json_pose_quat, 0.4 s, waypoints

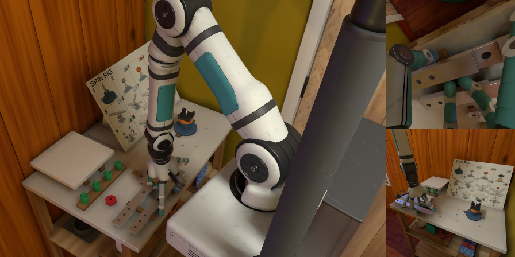R 405 -58 26, 1 -14 -99, 95 32 -3, 35, tips 0 -42 147, 110 -36 132, 12 15 147, -10 12 147, -113 -37 129. Base. Camera -114 534 952, 44 -62 -65, -78 -62 7
{"arm": {"position": [0.405, -0.058, 0.026], "rotation": [0.047, 0.581, 0.811, -0.053], "gripper": 0.035, "thumb": [0.000, -0.042, 0.147], "index": [0.110, -0.036, 0.132], "middle": [0.012, 0.015, 0.147], "ring": [-0.010, 0.012, 0.147], "little": [-0.113, -0.037, 0.129]}, "base": [0.000, 0.000, 0.000]}

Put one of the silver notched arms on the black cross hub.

{"arm": {"position": [0.405, -0.058, 0.024], "rotation": [0.046, 0.581, 0.811, -0.056], "gripper": 0.025, "thumb": [0.000, -0.033, 0.147], "index": [0.113, -0.037, 0.129], "middle": [0.011, 0.015, 0.147], "ring": [-0.005, 0.007, 0.147], "little": [-0.112, -0.037, 0.129]}}
